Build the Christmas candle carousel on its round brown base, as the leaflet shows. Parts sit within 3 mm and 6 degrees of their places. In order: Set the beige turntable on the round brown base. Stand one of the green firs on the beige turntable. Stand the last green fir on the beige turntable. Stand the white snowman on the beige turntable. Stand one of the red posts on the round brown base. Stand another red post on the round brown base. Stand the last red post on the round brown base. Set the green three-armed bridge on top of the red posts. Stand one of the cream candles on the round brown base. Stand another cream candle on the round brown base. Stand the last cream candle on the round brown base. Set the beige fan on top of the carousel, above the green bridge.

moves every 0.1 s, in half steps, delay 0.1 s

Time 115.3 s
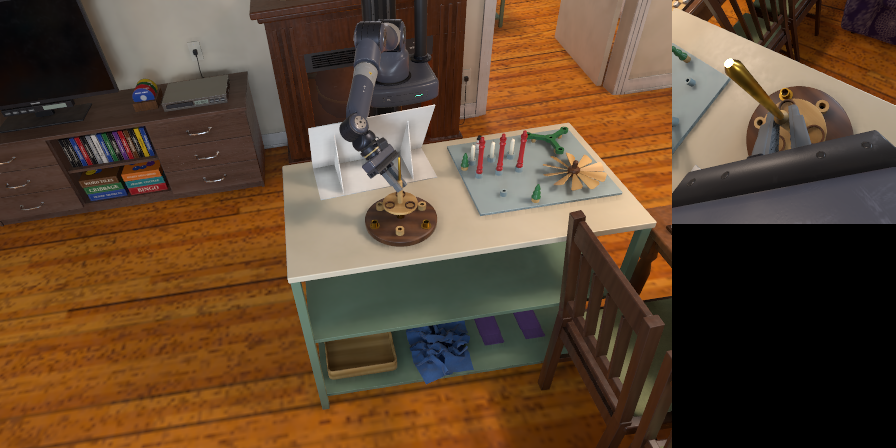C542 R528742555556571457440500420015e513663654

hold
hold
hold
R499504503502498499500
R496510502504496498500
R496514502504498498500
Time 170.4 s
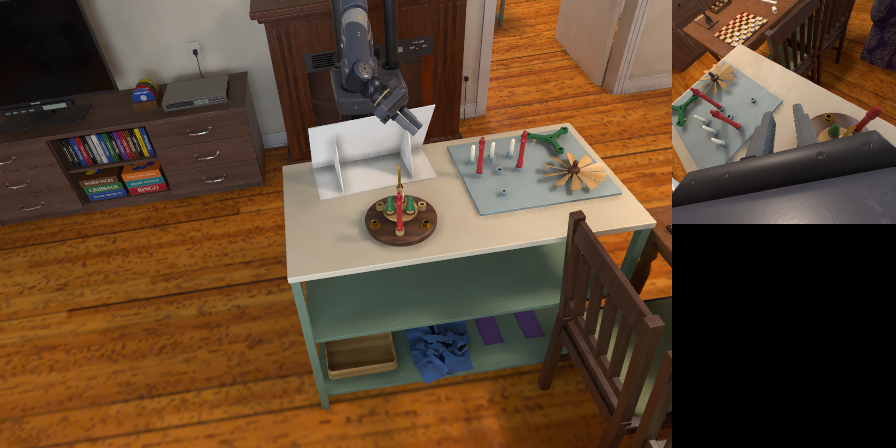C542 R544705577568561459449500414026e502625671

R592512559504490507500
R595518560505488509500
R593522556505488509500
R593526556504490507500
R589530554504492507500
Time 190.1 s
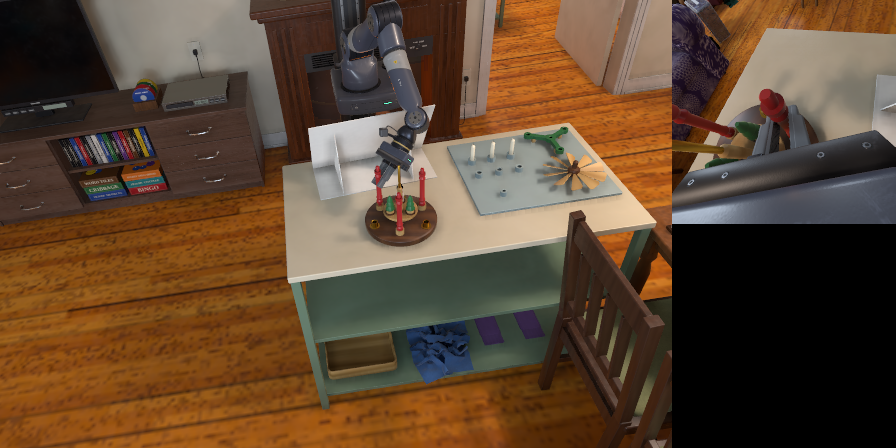C542 R508747567440564452438500578015e525650653

R498512501
R499506503
hold
hold
R499502503
R499500503500502500511
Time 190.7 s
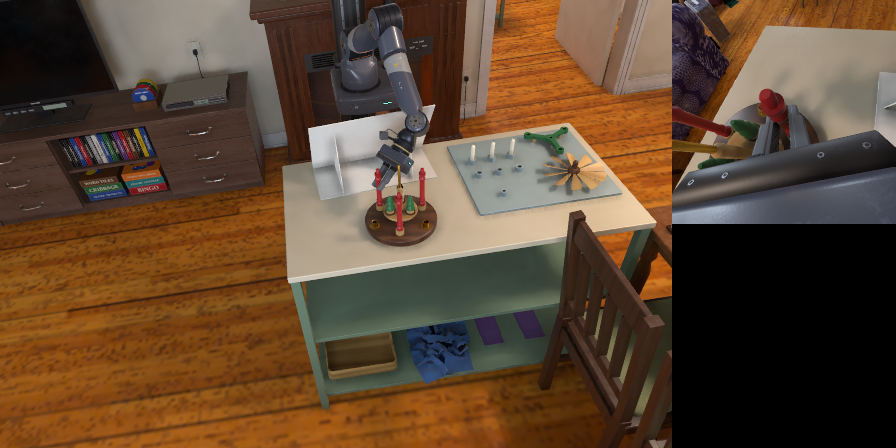C542 R508749567440564452438500578015e525651652

hold
R498498501
R498496501
R499496503
R504490507
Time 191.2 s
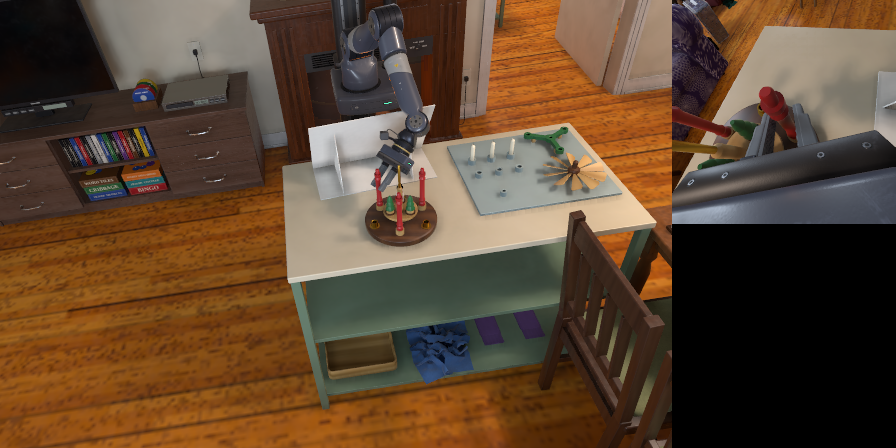C542 R508749567439564453438500579026e525651652

R511482512
R522470520499498498500
R532456525501496497500
R543440531503490496500
R550428536505484493500
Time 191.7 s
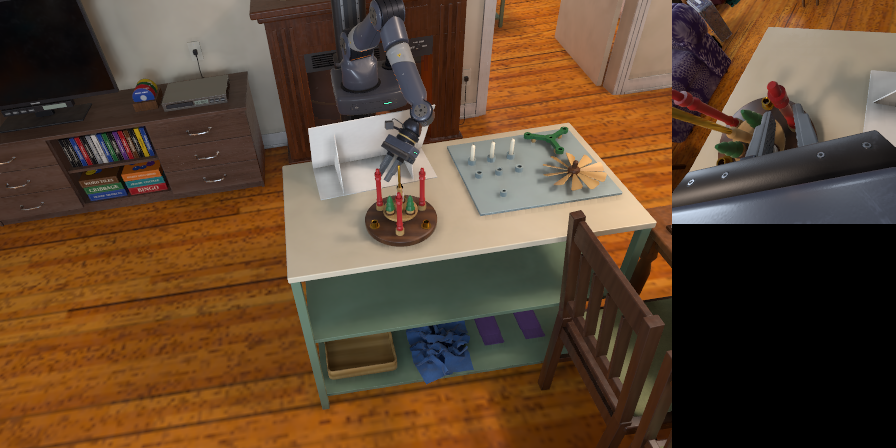C542 R515739572442565451435500576026e527642659

R558422539506476490500
R563424539506472490500
R569430542506470490500
R570438544506468490500
R573446544506466490500
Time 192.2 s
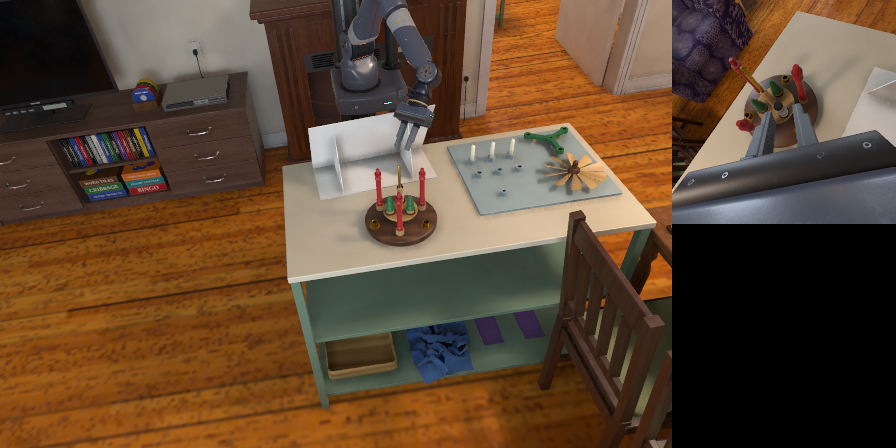C542 R531721582460572443420503559026e526627673

R574456543506464490500
R573466542506464490500
R572472543506464490500
R572480543505464493500
R572486543503464494500
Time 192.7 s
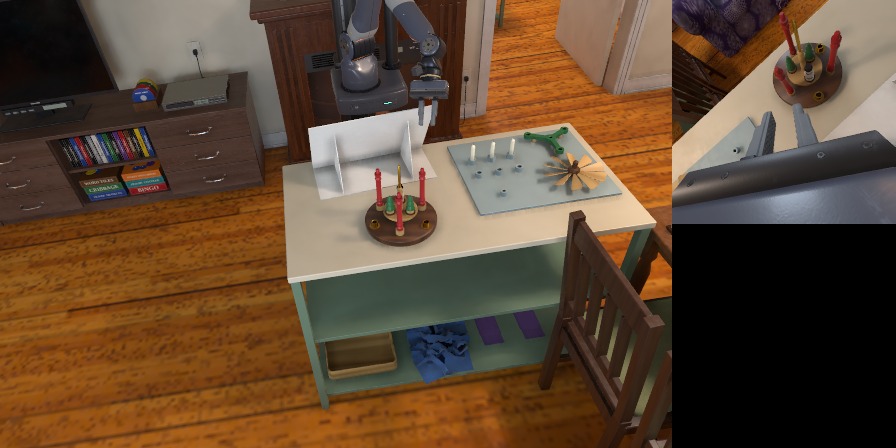C542 R552711593488577438405508529026e524617688

R573490544503464494500
R570494544502464495530
R573502544502462495500
R573506544502462495500
R573510544500464496500
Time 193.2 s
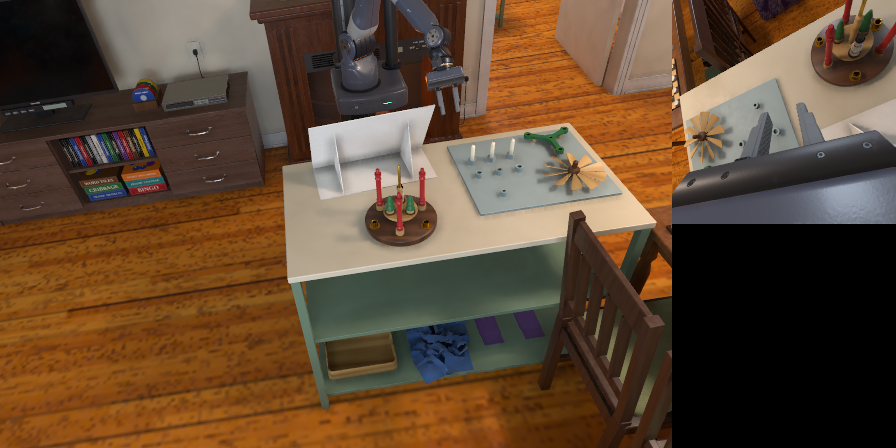C542 R572710605513579439401513495039e524614696

R574514546498464497500
R575518548498462497500
R576522550496462497500
R577528549495464498500
R578534550495464498500
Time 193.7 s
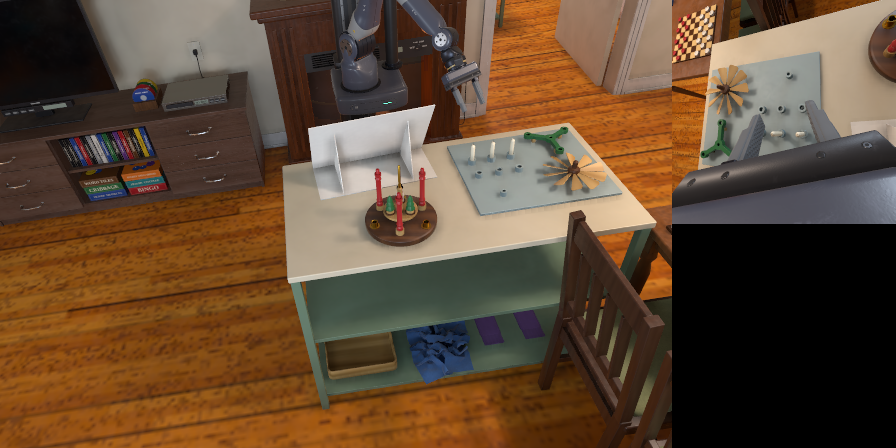C542 R595716619536576446410514459056e530615697

R581538551493462499500
R582542553490464499500
R583548555490466499500
R582550553490466499500
R581556551490468499500
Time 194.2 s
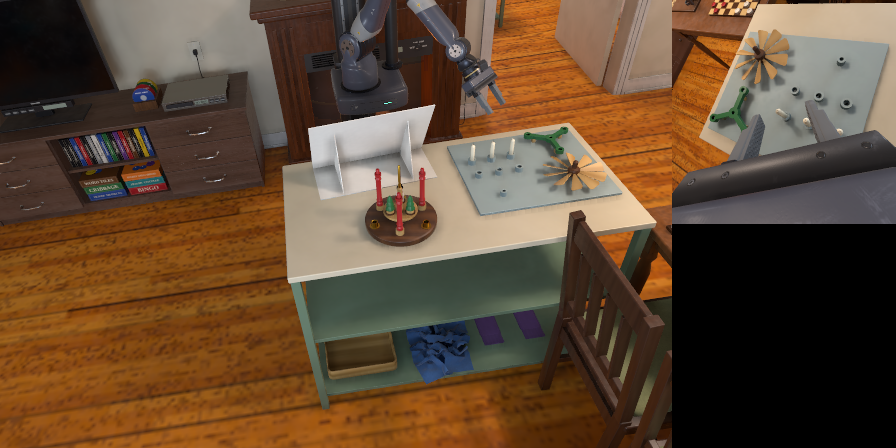C542 R616727632552572454427510433056e540620695

R576558550490470499500
R576562550489472497500
R574562546491474496500
R573568544492476498500
R569568542492478498500
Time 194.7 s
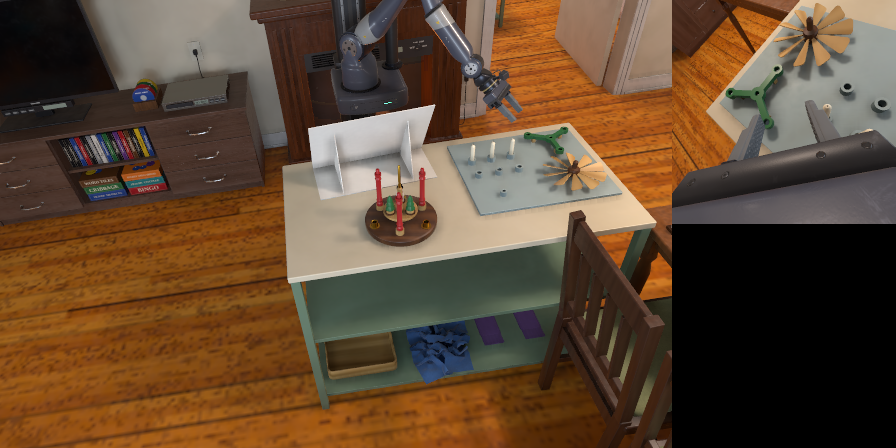C542 R637744644564568464448504415056e557633692

R560566533494482497500
R552560524494486497500
R538544515496492497500
R523526505498496497500
R510510501499498498500
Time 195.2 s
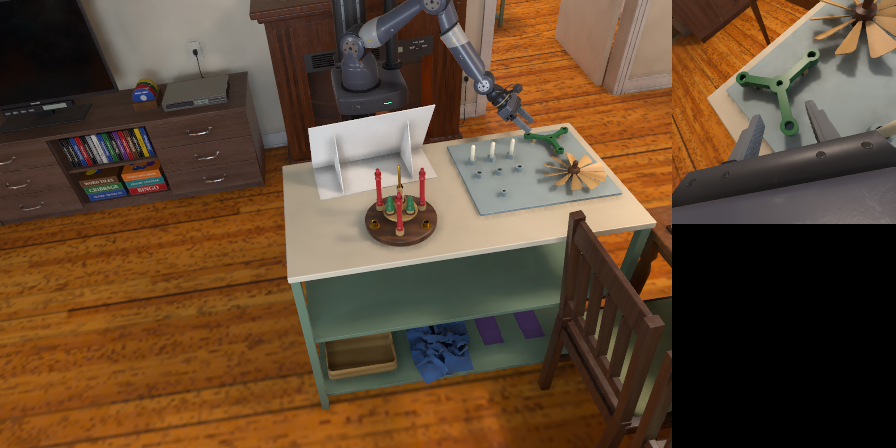C542 R652760651570564469459500409056e571651690

hold
hold
hold
R510512494
R521526488
R524532486
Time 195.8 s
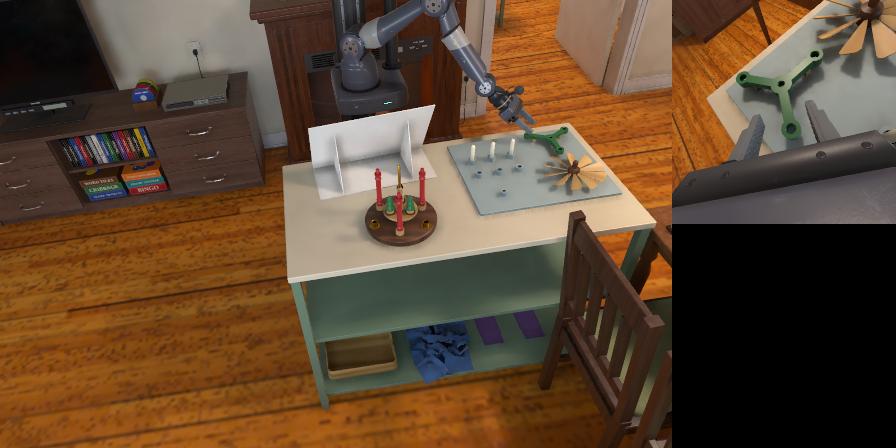C542 R654762650570564469460500409056e572653690

R523526487
R519522489
R517518493500500500478
R513514495
R507506496
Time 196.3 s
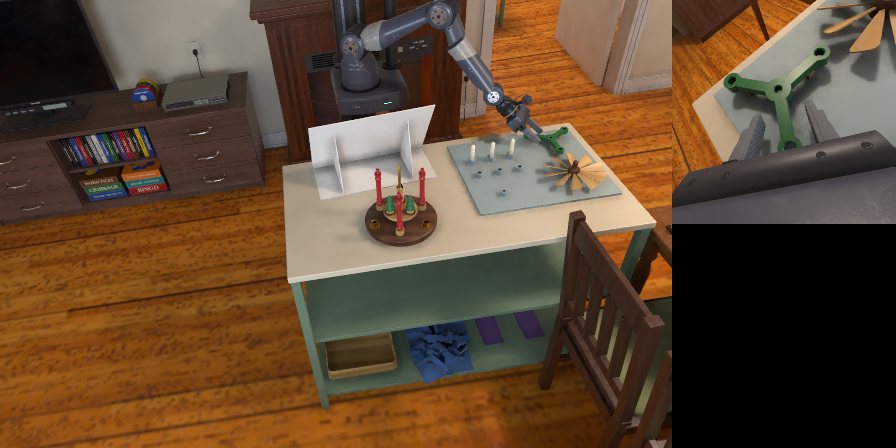C542 R660769647570565469460500409050e576662688

R502502499
hold
R498498501
R498498501499500498466
hold
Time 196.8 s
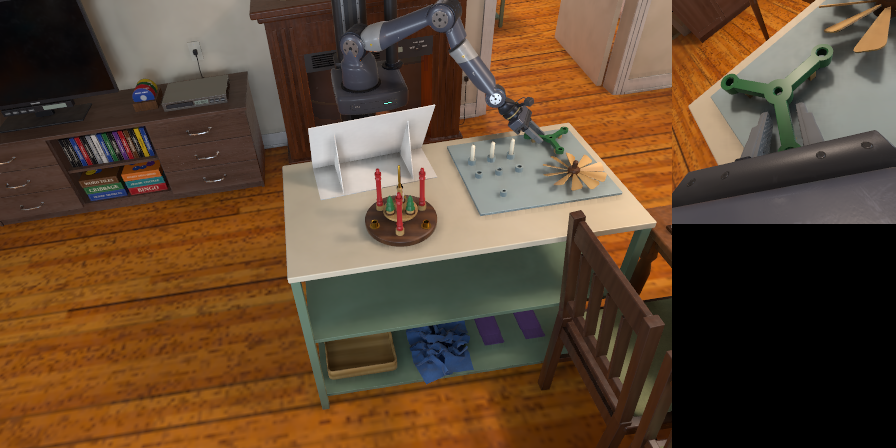C542 R662771647570564469460500409033e577664688

hold
hold
hold
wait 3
R498488501
R497474499
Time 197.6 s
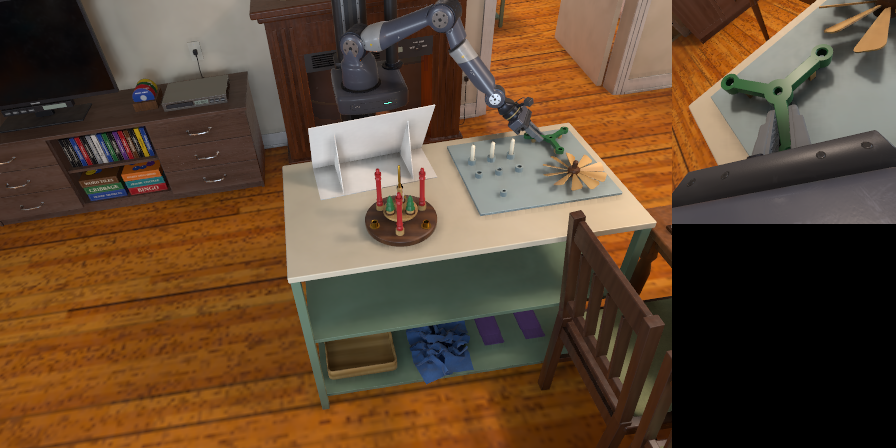C542 R661770647570564469460500409015e577664688

R495454498
R488438495
R473424485500502500500
R457416476
R440418467500502500500
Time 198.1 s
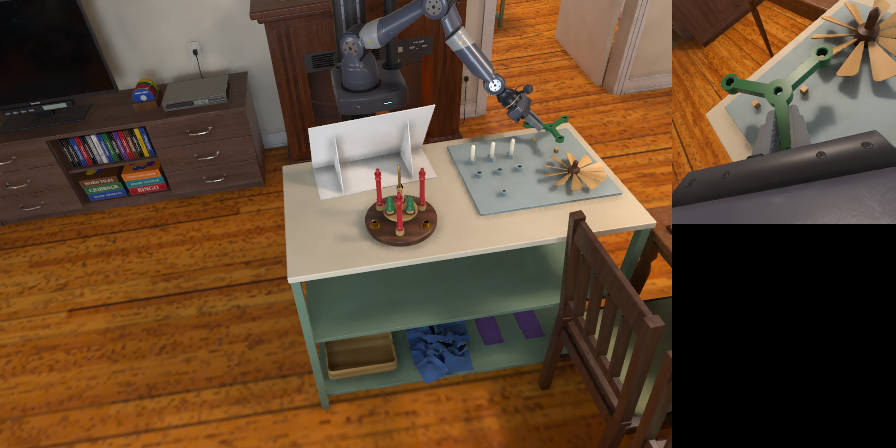C542 R658755644570564468459500409015e572653689

R429420459500504500500
R425428455500506500500
R423438456500506500500
R419442453500506500500
R417446450500506500500
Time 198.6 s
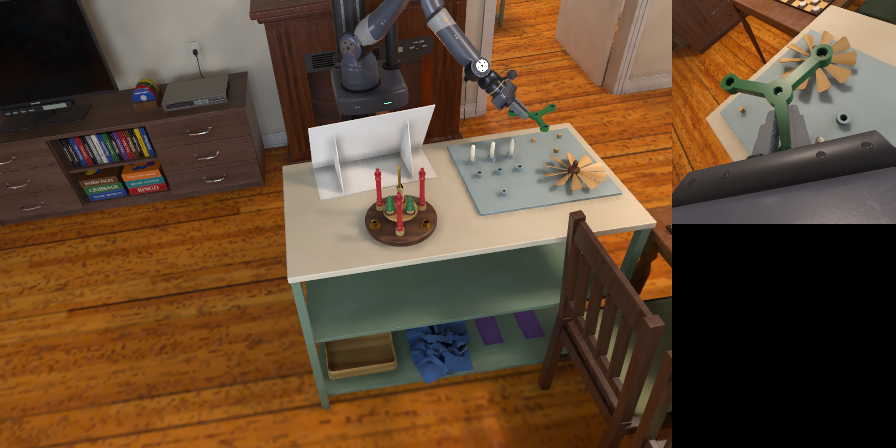C542 R638736633569564466455500411015e556635687

R415450449500508500500
R413454450500508500500
R411454446498508501500
R411458446498508501500
R409462447500508500500
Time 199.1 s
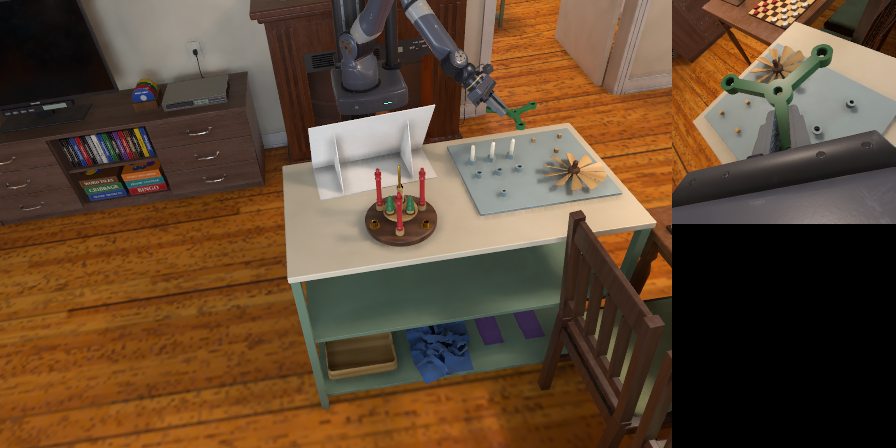C542 R615723618566564461449500414015e539625686

R409464447500506500500
R408466446500506500500
R406470447500508500500
R406472447500506500500
R406472447500506500500
